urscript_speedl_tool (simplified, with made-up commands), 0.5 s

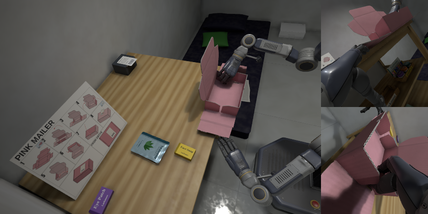R 257 813 849, -42 90 12, -40 -7 -91, 0, tips 20 42 122, 20 54 126, 5 50 124, -12 46 120, -27 47 109. L 207 900 446, -24 71 66, 25 71 -66, 96, tips 15 37 106, 21 -130 107, 4 -131 108, -13 -131 104, -31 -125 83. Base. Camera 1613, -10 76 65, 99 14 0

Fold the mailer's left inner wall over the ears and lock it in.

right: speedl(in_tool([0.000, 0.000, 0.000, 0.00, 0.00, 0.00]), a=5)
right: rq_move(255)
right: set_thumb([0.000, 0.000, 0.000])
right: set_index([0.000, 0.000, 0.000])
right: set_middle([0.000, 0.000, 0.000])
right: set_ring([0.000, 0.000, 0.000])
right: set_little([0.000, 0.000, 0.000])
left: speedl(in_tool([-0.005, -0.141, -0.078, -0.13, 0.22, 0.32]), a=5)
left: rq_move(0)
left: set_thumb([0.000, 0.000, 0.000])
left: set_index([0.000, 0.000, 0.000])
left: set_middle([0.000, 0.000, 0.000])
left: set_ring([0.000, 0.000, 0.000])
left: set_little([0.000, 0.000, 0.000])
set_base([0.000, 0.000, 0.000])
